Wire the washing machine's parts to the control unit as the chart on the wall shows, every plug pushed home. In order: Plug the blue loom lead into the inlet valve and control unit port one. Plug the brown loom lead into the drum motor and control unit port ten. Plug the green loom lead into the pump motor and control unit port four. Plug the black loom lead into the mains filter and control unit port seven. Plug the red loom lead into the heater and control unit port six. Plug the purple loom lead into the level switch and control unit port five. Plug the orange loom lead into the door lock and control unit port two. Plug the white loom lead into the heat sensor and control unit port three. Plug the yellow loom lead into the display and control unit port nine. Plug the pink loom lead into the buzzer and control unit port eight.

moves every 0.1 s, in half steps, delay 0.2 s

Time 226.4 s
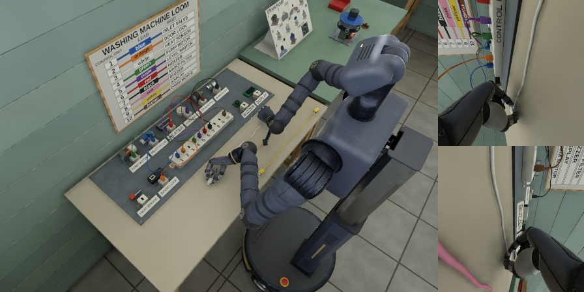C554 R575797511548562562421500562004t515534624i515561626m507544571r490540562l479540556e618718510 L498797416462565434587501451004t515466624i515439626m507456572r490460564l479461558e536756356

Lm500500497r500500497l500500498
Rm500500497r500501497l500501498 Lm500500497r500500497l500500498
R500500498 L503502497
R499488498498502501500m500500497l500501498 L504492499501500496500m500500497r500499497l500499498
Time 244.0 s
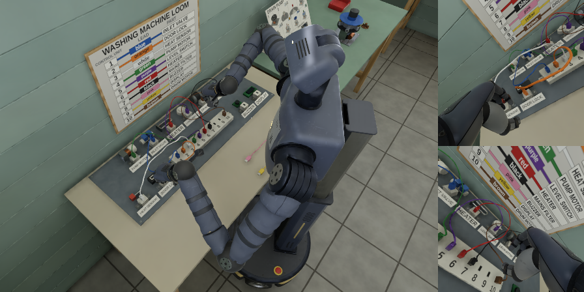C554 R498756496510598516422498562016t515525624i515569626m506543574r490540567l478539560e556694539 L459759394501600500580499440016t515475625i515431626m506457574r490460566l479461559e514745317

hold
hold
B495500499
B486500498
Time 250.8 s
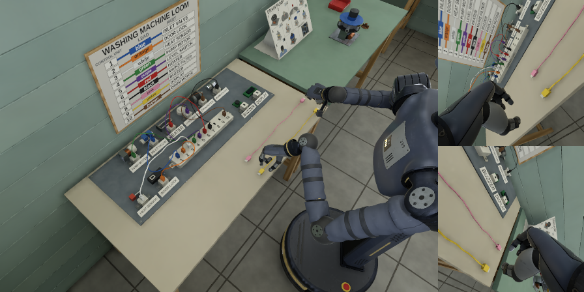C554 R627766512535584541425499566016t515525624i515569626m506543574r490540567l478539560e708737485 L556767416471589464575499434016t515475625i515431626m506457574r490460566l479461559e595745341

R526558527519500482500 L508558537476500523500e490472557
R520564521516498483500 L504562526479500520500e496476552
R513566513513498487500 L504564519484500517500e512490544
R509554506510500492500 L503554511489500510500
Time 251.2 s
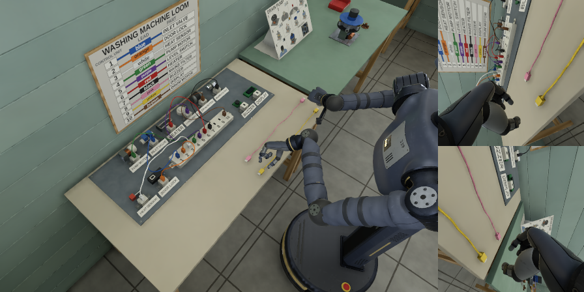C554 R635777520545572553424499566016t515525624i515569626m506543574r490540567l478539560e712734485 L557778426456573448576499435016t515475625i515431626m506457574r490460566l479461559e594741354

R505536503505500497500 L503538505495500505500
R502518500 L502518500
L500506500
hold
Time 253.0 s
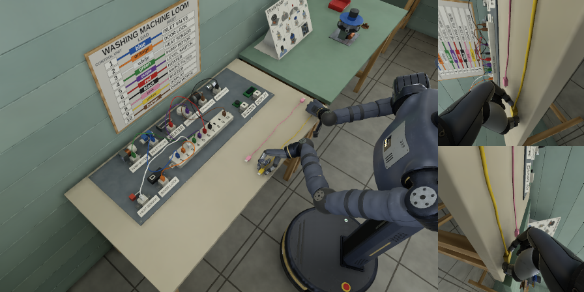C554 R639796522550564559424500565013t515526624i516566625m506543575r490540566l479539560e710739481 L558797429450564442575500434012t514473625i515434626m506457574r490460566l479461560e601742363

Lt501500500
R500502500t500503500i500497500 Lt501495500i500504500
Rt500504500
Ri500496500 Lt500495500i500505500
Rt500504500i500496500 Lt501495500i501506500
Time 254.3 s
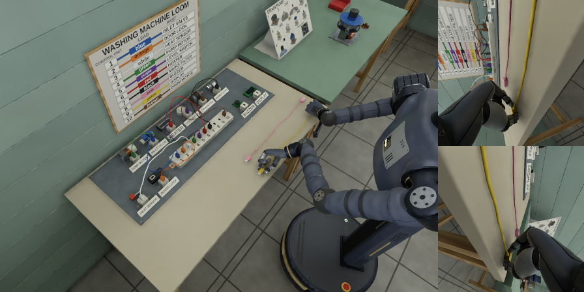C554 R639797522550564558424500565005t515532624i516560625m506544572r490540564l479539558e710739481 L558797429449564442575500434003t515466624i515439626m506456572r490460563l479461557e601742363

Rm500500497 Lm500500497r500500497l500500498
Rm500500497r500500497l500500498 Lm500500497r500500497l500500498
Rm500500497r500501497l500500498
R500498500 L500500498m500500497r500499498l500499498
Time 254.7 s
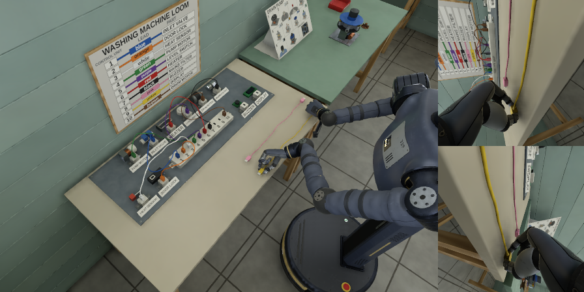C554 R639797522550564558424500565005t515532624i516561625m506544569r490540561l479540555e710739481 L558797429449564442575500434003t515466624i515439626m506456568r490460560l479460554e601742363

R499484498498500501500m500500497r500501498l500501498 L502490499500500498500
R497466497495500503500 L502476500503498497500t502484495i503517494m500500497r499499498l500499498
R495442495491498504500 L503456505509496496500t501489497i502511497
R494424492484496506500m500501498r500501499l500501499e522462530 L504442507516494494500t501491497i501509497m500499498r500499499l500499499e477492486
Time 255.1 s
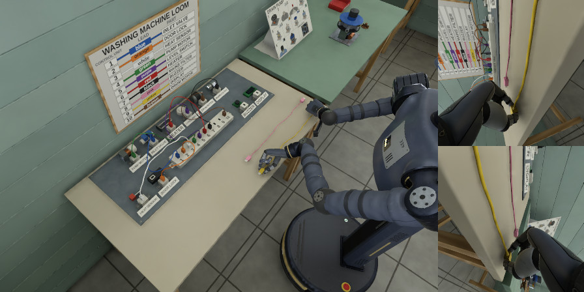C554 R639794522550565558424500565005t515532624i516561625m507544565r490541558l479540552e710738481 L558795429450565442575500434004t515467624i515439626m506456565r490459558l479459552e600742363

R494418492475494510500e527450533 L505436505523492491500r500498499e465482483
R491420494470492515500t501508498i501493498e530448528 L501436502526490488500t502489497i502511497e455474481
R485426492467490517500t501510497i501491497r499501499 L500440500528488486500t502487496i502513496e456472479
R480432491466490514500t502512497i502489497 L495442495530488487500t502486496i503515496e459476474
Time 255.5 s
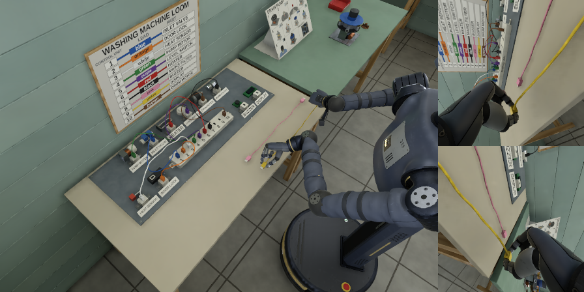C554 R637779520543576549421505562006t515532624i516561625m507545563r490542557l478541551e715731486 L560783430457575450579504439005t515467624i515439626m507455563r490457556l478458551e595740360

R470440489466492514500t502514496i502487496 L490442491530488487500t501488497i502513496e460478468
R461448484468492515500t502515495i503485495r500501499 L485444486528488484500t501491498i501510497e470484464
R452458478467490517500t501513496i502487496 L479448485528488484500
R446470475465490516500t501507498i501492498l500501500 L474454481530488487500t501490497
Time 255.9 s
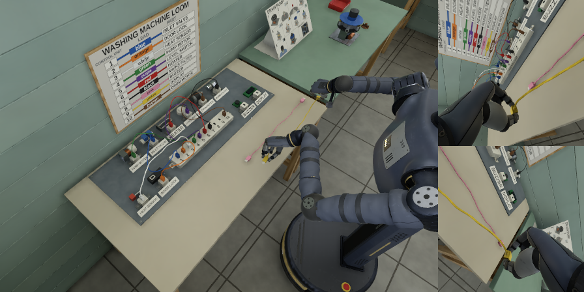C554 R631765517530590530416510554005t515533624i516561625m507545563r490542556l478541551e718723491 L559771430469588465584509447005t515467625i516439626m507455563r490457556l478458551e586734354

R441482473465492516500 L467462476530490487500
R437488472465492516500 L460472470530490487500
R437494470465490516500 L455482466530488487500
R437498470465490516500t501509497i501490496 L453490464530488487500
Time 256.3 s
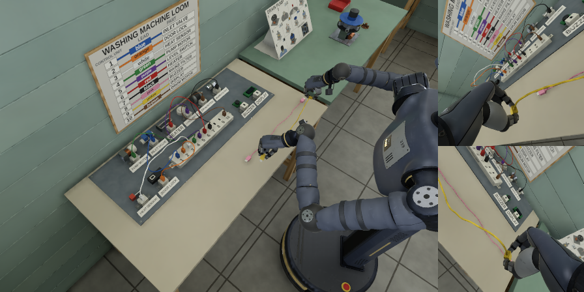C554 R619760510517598508412512545005t515533624i516561626m507545563r490543556l478542551e712724495 L553762426481597485589510457005t515467625i515439626m507455563r490457556l478458551e583734345

R437500470467492517500t501511497i502488496 L453496464530488487500
R437500472467492517500t501513496i502487495 L453498464528488486500
R439500473468492515500t501515495i502485495 L453500464528490486500
R443502474470492513500t502517494i503484494 L457500467528490488500
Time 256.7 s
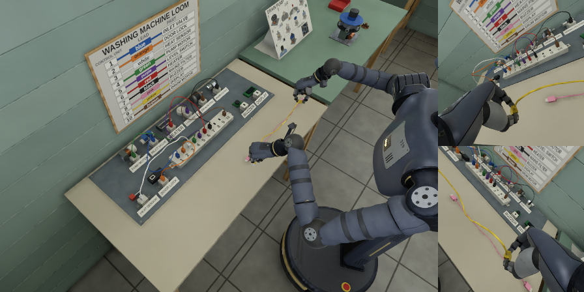C554 R604759503506598483407512535005t515533624i516561625m507545563r490543556l478542551e703727498 L543760419492600506594510467005t515467625i515439626m507455563r490457556l478458551e583736332

R458502479477494511500i503484494 L469500474520492493500
R472500487486496509500 L479500483514496495500
R489500495492498506500t502513496i502486495 L492500492507498498500
R498500500t501507498i501491497
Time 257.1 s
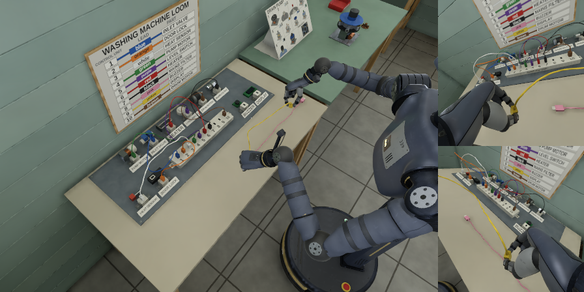C554 R593759497499593464405510528004t515533623i516561625m507545563r490543556l478542551e695730499 L535760413499597523597507475005t515467624i515439626m507455563r490457556l478458551e585738323

Rt501506498i500493498
L500500500
Ri501494498
hold
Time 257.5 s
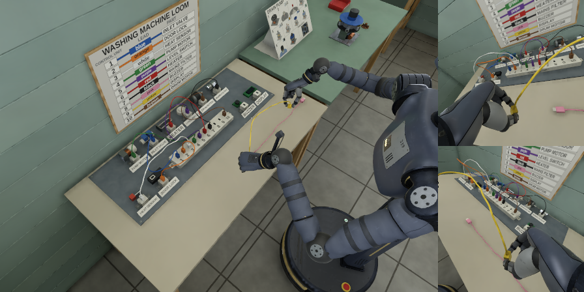C554 R592759497497592462404509527006t516532624i516561625m507545563r490543556l478542551e694732498 L534760413499597525597507476005t515467624i515439626m507455563r490457556l478458551e586738322

hold
R502502500
hold
hold
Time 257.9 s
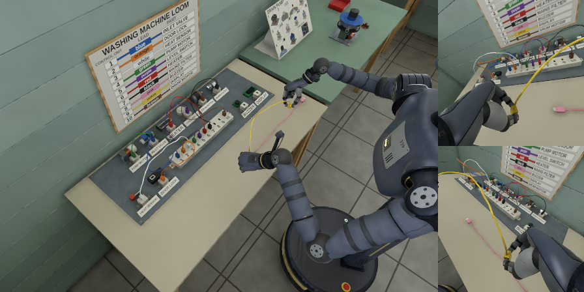C554 R592759497497592462404509527006t516532623i516561625m507545563r490543556l478542551e694732498 L534760413499597524597507476005t515467624i515439626m507455563r490457556l478458551e586738322

hold
hold
hold
hold
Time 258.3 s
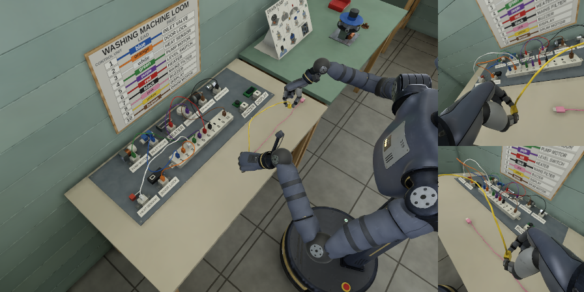C554 R592759497497592462404509528006t516532623i516561625m507545563r490543556l478542551e694732498 L534760413499597524597507476005t515467624i515439626m507455563r490457556l478458551e586738322

B500500499
B504500492
B511500479
B518499464
R497502503 L497502505 B524499451
R499502504 B530498442
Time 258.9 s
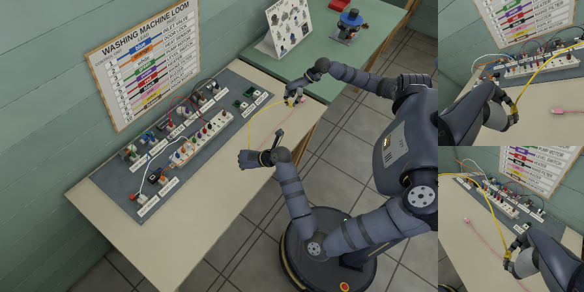C554 R594759499496593462405508530006t516532623i516561625m507545563r490543556l478542551e695732498 L534760417500597525596507473005t515467624i515439626m507455563r490457556l478458551e582738325

L499500504 B534498434
B536498430
R502500500 B536498429
R502500500 L502500500 B535498430
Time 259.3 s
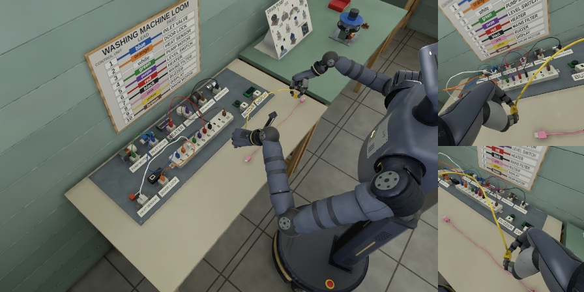C554 R604759516490592463412509546006t516532623i516561625m507545563r490543556l478542551e704732497 L530760445504597524590507457005t515467624i515439626m507455563r490457556l478458551e562738346

B532498435
B528498445
B522499457
R499498498 B515499471
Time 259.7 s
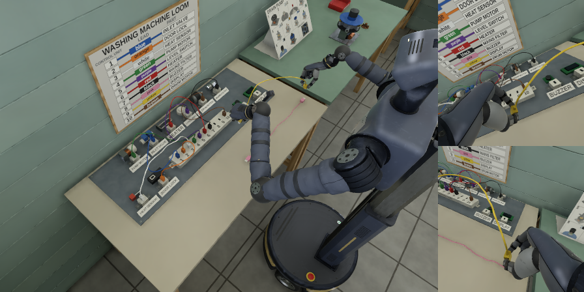C554 R620759533482592466423509564006t516532623i516561625m507545563r490543556l478542551e713732493 L533760480509597522579507439005t515467624i515439626m507455563r490457556l478458551e543738376

L499498494 B508499485
R499498496 L498498493
hold
hold
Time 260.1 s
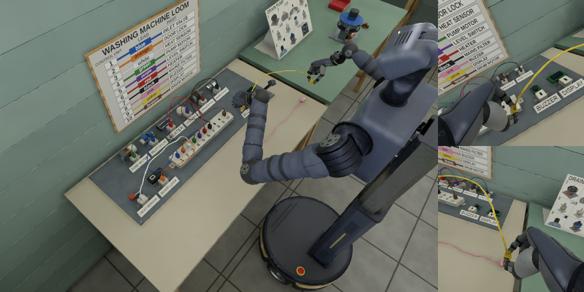C554 R628760540479592468430509571006t516532623i516561625m507545563r490543556l478542551e717732491 L536760495511597521572507431005t515467624i515439626m507455563r490457556l478458551e537738391

hold
hold
B500500500
hold
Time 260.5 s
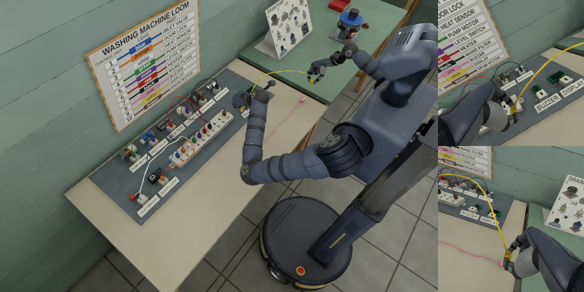C554 R628759540479592468430509571006t516532623i516561625m507545563r490543556l478542551e717732491 L536760494511597522573507432005t515467624i515439626m507455563r490457556l478458551e537738390

hold
R485500503500500502500 L493500496
R468500507 L485500494502500499500
R442502511497498505500 L471502491503498495500
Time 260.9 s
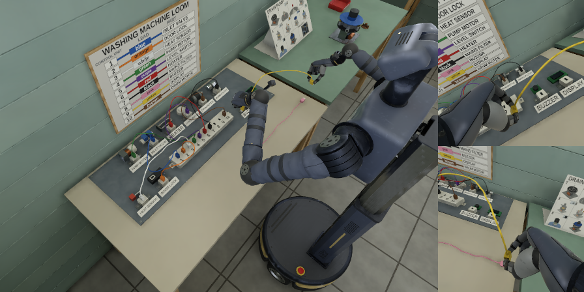C554 R628759540479592468430509571006t516532623i516561625m507545563r490543556l478542551e717732491 L536760494511597522573507432005t515467624i515439626m507455563r490457556l478458551e537738390

R423504514494498507500 L460502488504498493500
R410506515494498509500t501507498i501492498 L454504487506498493500
R405508518496498509500t501509497i501490497 L451506488506496493500
R405510518495500511500t501511497i501488497 L453510489506496493500
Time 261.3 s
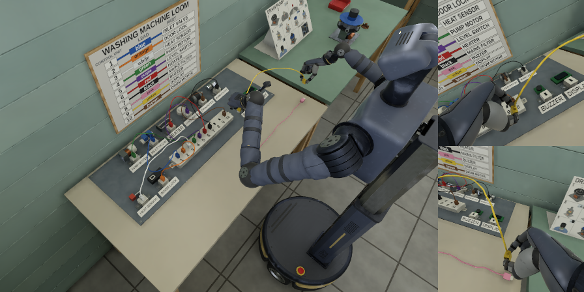C554 R616760542476591465429508570006t516532623i516561625m507545563r490543556l478542551e708734497 L531760493514596524573506432005t515467624i515439626m507455563r490457556l478458551e535738387

R405514518493500513500t501513497i502487496 L453514491506496491500
R407520521493498513500t502515496i503485495 L452518493509496490500
R408524521493498513500t502516495i503483494 L450522496509496490500
R410532522492498515500 L451530500509496490500
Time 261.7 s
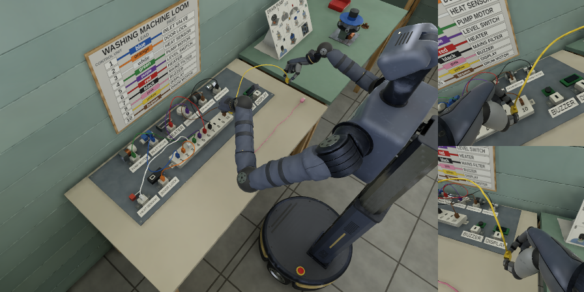C554 R595762546470587460427506568005t516533624i515561625m507545563r490543556l478542551e690739503 L520762491519594528575505435005t515467624i515439626m507455563r490457556l478458551e533737382

R414540523492498515500 L453536507509496490500
R425548523492498515500 L458544512508496492500
R437552522495500513500 L463548516508496492500t501489497i502511497
R455546516496500509500 L473540516t501487496i502512496
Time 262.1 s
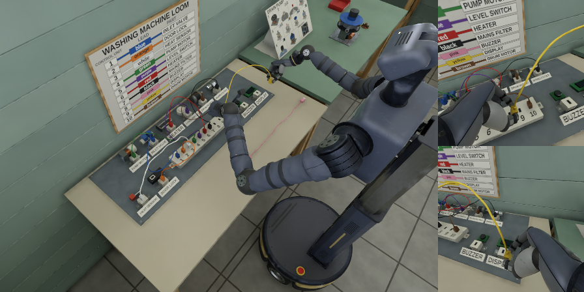C554 R575769550463581454425503566005t516533624i516561625m507545563r490543556l478542551e671741505 L510769491526590535578502437005t515467624i515439626m507455563r490457556l478458551e533737380

R473532510 L483526512503498497500t501485495i502514495
R489516503 L494512507t502483495i503516494
Rt501513496i502486495 Lt502489497i502511497
R502500500t501508497i501491497 Lt501490497i501509497
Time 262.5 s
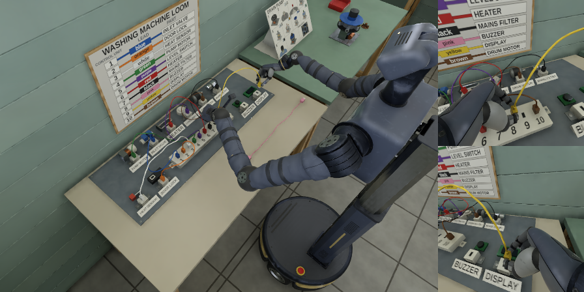C554 R564778554458576450424501565005t516533624i516561625m507545563r490543556l478542551e658740505 L504777495529587539579501438005t515467624i515439626m507455563r490457556l478458551e534737384

Rt501506498i501493498 L500500498
R500500500500500502500 Lt501490497i501510497
Rt500507498
hold
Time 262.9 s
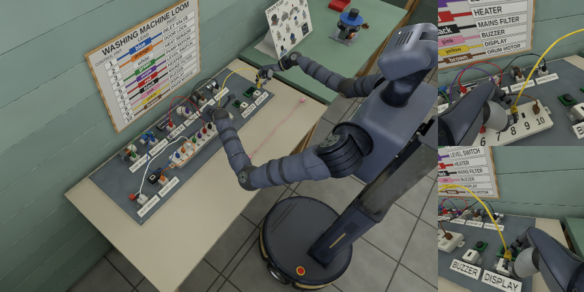C554 R564778554458576451424501565005t516532624i516561625m507545563r490543556l478542551e657740505 L504778495529587539579501439005t515467624i515439626m507455563r490457556l478458551e534738384

hold
hold
hold
hold
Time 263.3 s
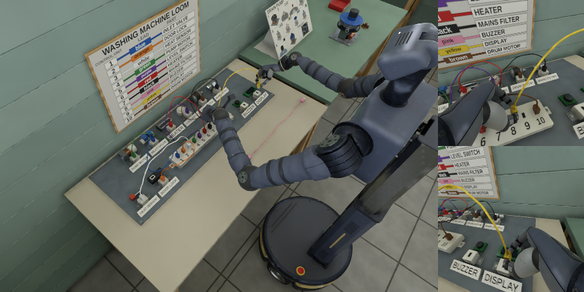C554 R564778554457576451424500565006t515532624i516561625m507545563r490543556l478542551e657740505 L503778495529587539579501439005t515467624i515438626m507455563r490457556l478458551e534738384

hold
R499502498 L505502505
R498504493500502500500 L510504511500500502500
R497508489500502502500 L517506516501502502500
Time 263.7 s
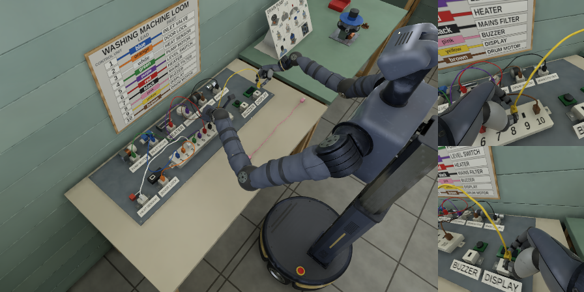C554 R564779554457576451424500565006t515532624i516561625m507545563r490543556l478542551e657740505 L503778495529587539579501439005t515467624i515438626m507455563r490457556l478458551e534738384

R497510487500502502500 L520508519501502502500
R497512489501502502500 L518512519501500502500
R498512491501502502500 L513514513501500502500
R499512494500502502500 L508512508e501500504
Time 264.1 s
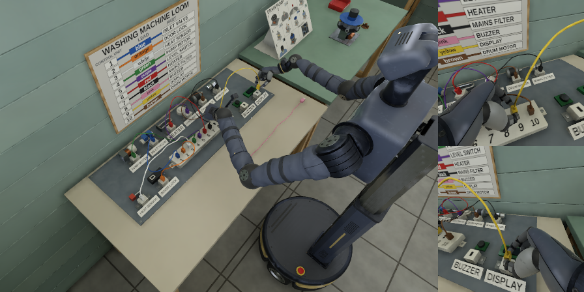C554 R563780552456576451425499566006t515532624i516561625m507545563r490543556l478542551e658741503 L507779498528588539578503438005t515467624i515438626m507455563r490457556l478458551e536739386

R499510496 L503508505
R499506498
R500502500
hold
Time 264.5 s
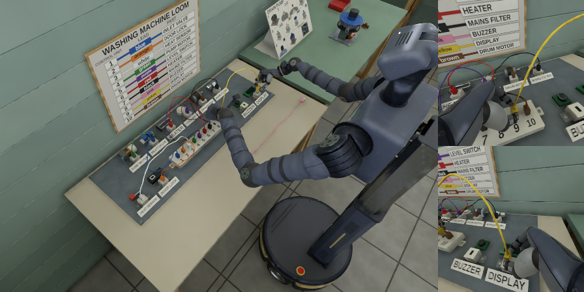C554 R562783551455575452426498567006t515532624i516561625m507545563r490543556l478542551e658743502 L508782500527588540578504438005t515467624i515438626m507455563r490457556l478458551e537739388

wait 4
R500498500
hold
hold
hold
R499502498t501510497i501490496 L500504498500500498500t501488496i502514495
R499502498502500500500t501511497i501489496 L500506498499502498500t502487496i503515495
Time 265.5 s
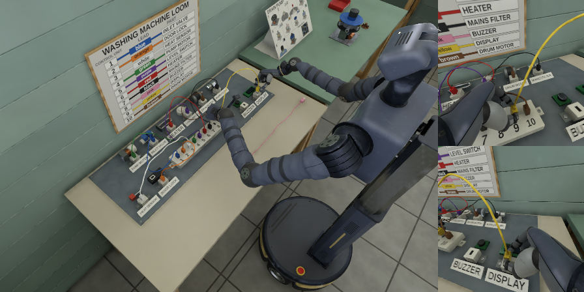C554 R562783551455575452426498567006t515532624i516561625m507545563r490543556l478542551e658743502 L508782500527588540578504438005t515467624i515438626m507455563r490457556l478458551e537739388

R499506498t502512497i502488497 L500506500
R500506500 L500506500
R500506500 L500508498
R500506498 L499508496
